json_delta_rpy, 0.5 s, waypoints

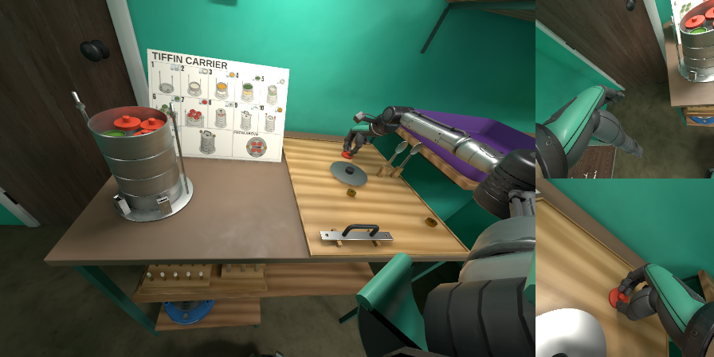R 494 -721 31, 0 1 -100, 87 -49 0, 16, tips 15 32 124, 24 62 125, 6 62 125, -10 40 66, -22 39 60. L 458 244 246, 0 0 -100, -100 0 0, 96, tips 15 12 123, 21 -106 124, 4 -106 125, -13 -107 122, -28 -104 102. Base. Head -35 29. Camera 184 -52 395, 57 -50 -65, -56 -82 14

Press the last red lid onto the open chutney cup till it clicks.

{"right": {"position": {"x": 0.8, "y": 3.5, "z": 11.5}, "rotation": {"roll": 0.0, "pitch": 0.0, "yaw": 0.2}, "grip": 0.07, "thumb": {"thumb_x": 0.1, "thumb_y": 0.1, "thumb_z": 0.2}, "index": {"index_x": 0.1, "index_y": -9.9, "index_z": 0.2}, "middle": {"middle_x": 0.0, "middle_y": -9.4, "middle_z": 0.1}, "ring": {"ring_x": -0.3, "ring_y": 0.0, "ring_z": -0.3}, "little": {"little_x": 0.4, "little_y": 0.3, "little_z": 0.1}}, "head": {"pan": 0.1, "tilt": 0.0}}
